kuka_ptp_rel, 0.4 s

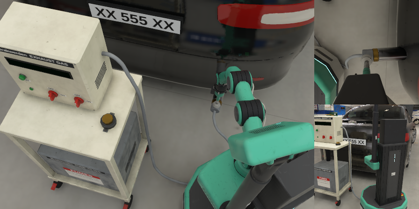R joints 24 80 7 62 0 30 -70, 520 -203 297, 0 0 -100, 72 -70 0, 40. Torso joints 388. Camera -173 496 2007, 44 -21 -87, -48 -88 -3

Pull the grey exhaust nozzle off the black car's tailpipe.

PTP_REL {A1 -0.02, A2 1.14, A3 -0.06, A4 -1.01, A5 0.00, A6 -0.07, A7 0.02}
